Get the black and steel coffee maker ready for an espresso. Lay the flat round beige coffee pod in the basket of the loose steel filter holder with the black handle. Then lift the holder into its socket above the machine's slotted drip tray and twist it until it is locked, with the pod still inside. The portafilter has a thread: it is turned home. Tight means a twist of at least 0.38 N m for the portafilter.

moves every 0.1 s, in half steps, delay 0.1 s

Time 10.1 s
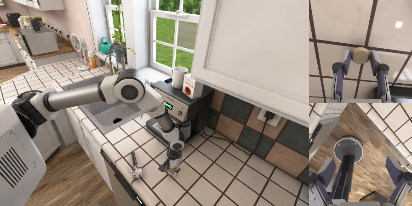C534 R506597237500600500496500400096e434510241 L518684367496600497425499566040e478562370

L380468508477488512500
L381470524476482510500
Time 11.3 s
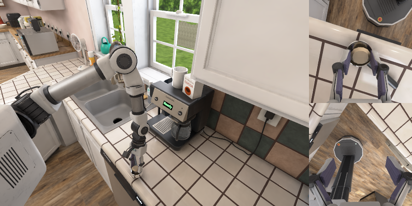C534 R506597238500600500496500400096e434510241 L479681371489594469416508553040e469553398

hold
hold
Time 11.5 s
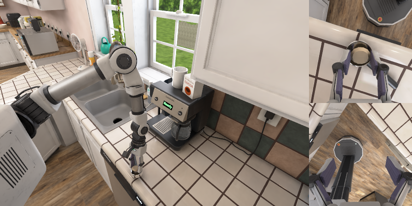C534 R506597238500600500496500400096e434510241 L478681371489594469416508553040e469553398

hold
hold
L500500498
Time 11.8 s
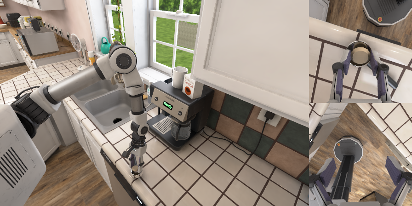C534 R506597238500600500496500400096e434510241 L478681371489594469416508553040e469553398

L500500498
L500500498
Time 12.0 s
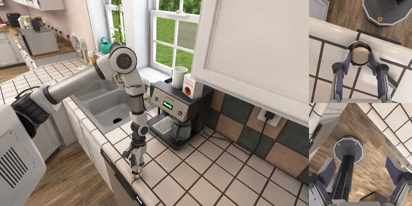C534 R506597238500600500496500400096e434510241 L479681370489594469416508553040e470553397

hold
hold
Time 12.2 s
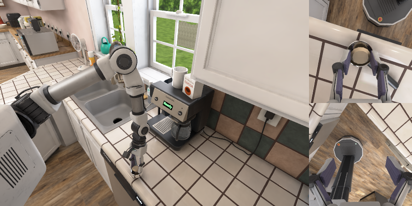C534 R506597238500600500496500400096e434510241 L479681370489594469416508553040e470553397

hold
L498498500500500500510
hold
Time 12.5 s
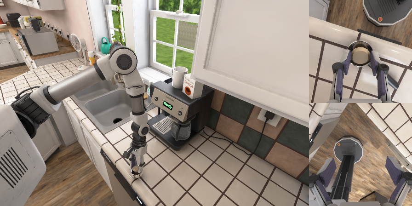C534 R506597238500600500496500400096e434510241 L479681370489594469416508553040e470553397

hold
hold
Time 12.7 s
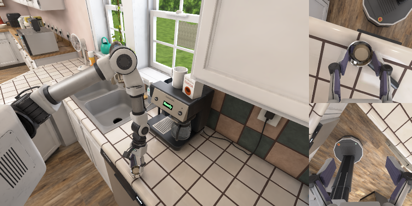C534 R506597238500600500496500400096e434510241 L479681370489594469416508553050e470553397

L496494499500498500500
L495482503502496502500
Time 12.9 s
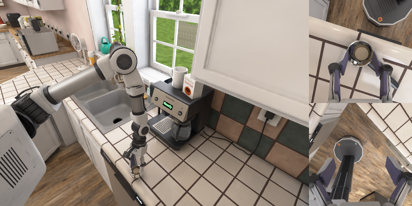C534 R506597238500600500496500400096e434510241 L479681370489594469416508553050e469553398

L494476509502490502500
L492480521503480505500
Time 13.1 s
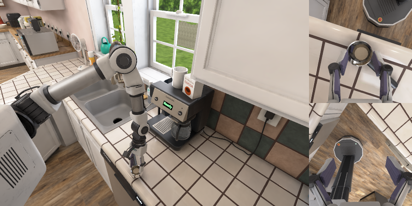C534 R506597238500600500496500400096e434510241 L479679371489594469414506551050e468551399

L490488529505474507500
L489494535504470509500
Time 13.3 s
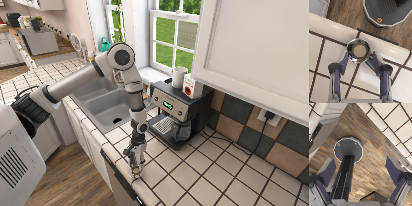C534 R506597238500600500496500400096e434510241 L478677373490595469411505545050e465550404

L489498537504470509500
L489500539506470509500
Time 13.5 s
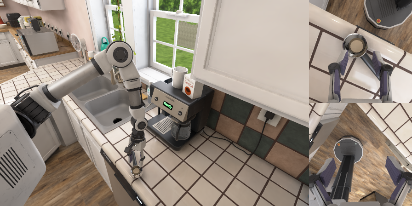C534 R506597238500600500496500400096e434510241 L477677377490595469406501535050e463551409

L489500539507470507485
L486502540505470505500
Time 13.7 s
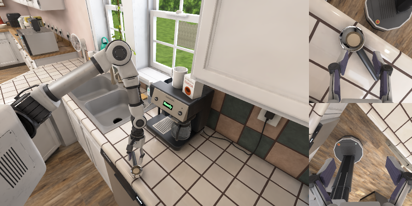C534 R506597238500600500496500400096e434510241 L476677381490595470403498525050e460551415

L484504540505472505500
L484506542505472505500
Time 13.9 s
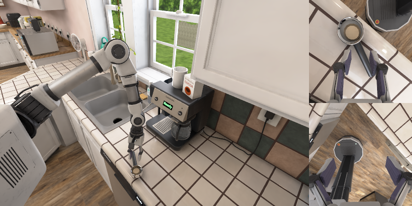C534 R506597238500600500496500400096e434510241 L475678385492595470401496514035e456553421

L484506542507470505500
L484506540507468505500
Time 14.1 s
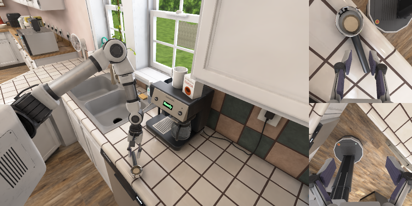C534 R506597238500600500496500400096e434510241 L474679390494595471400494502035e452555427

L485506538507468505500
L483506535507470503500
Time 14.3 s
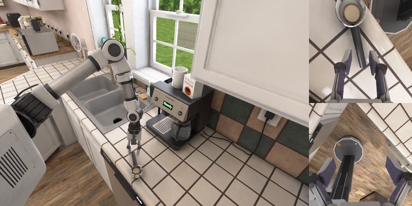C534 R506597238500600500496500400096e434510241 L473680394495596472401493493035e448557432

L484506532506474503500
L487504524506480501500
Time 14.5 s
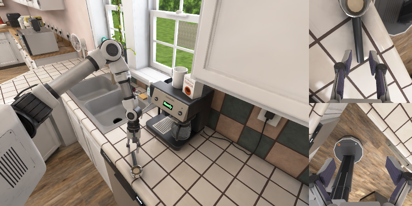C534 R506597238500600500496500400096e434510241 L471681398497596473402492480035e444559436

L491502517504486501500
L495500507
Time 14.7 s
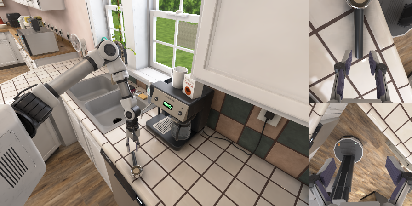C534 R506597238500600500496500400096e434510241 L471681400498597474403492476035e442560439

L496498501502498500500
hold
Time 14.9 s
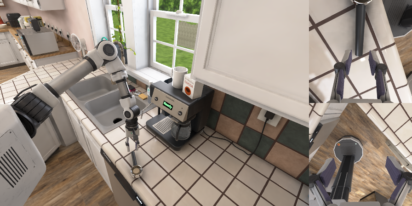C534 R506597238500600500496500400096e434510241 L471681400498597475404492474035e441560439

L496498497
L496500497
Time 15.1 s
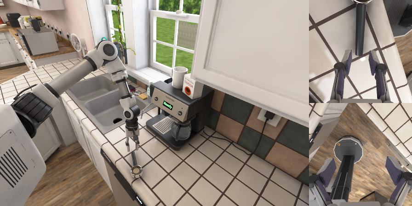C534 R506597238500600500496500400096e434510241 L471681400498597475404492474035e442560439

L495512495
L495526493
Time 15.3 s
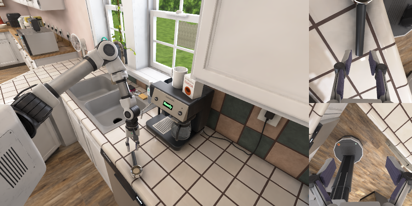C534 R506597238500600500496500400096e434510241 L471682400498597475404491474035e443560438

L496536489500502500500
L496538487
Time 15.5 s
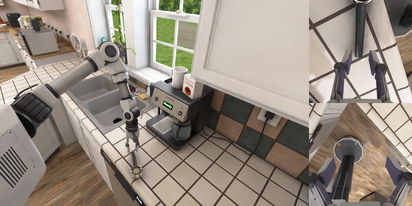C534 R506597238500600499496499400096e434510241 L471685400498597475404491474035e447562435

L496530489
L495518493
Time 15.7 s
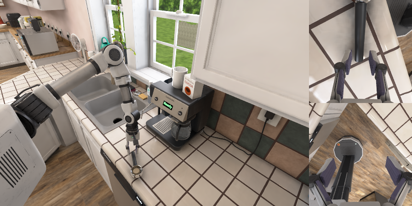C534 R507597238500600499496499400096e434510241 L471689398497597475404491475035e451564432

L494508497
hold
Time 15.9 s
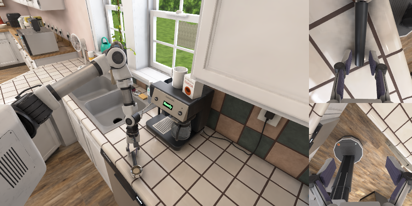C534 R507597238500600500496500400096e434510241 L471691398498597475404491475035e452565431

L494498497
hold
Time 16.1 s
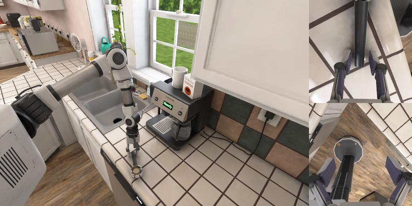C534 R506597238500600500496500400096e434510241 L471691398498597475404491475035e453565431

L494498497500500500465
hold
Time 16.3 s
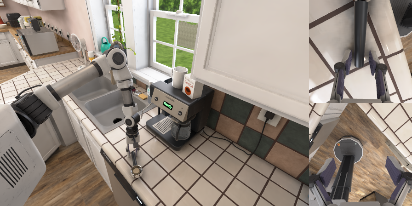C534 R506597238500600500496500400096e434510241 L471692398498597475404491475034e453565431

hold
hold
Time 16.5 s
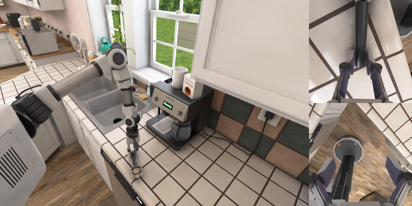C534 R506597238500600500496500400096e434510241 L471692398498597475404491475020e453565431

hold
hold
hold
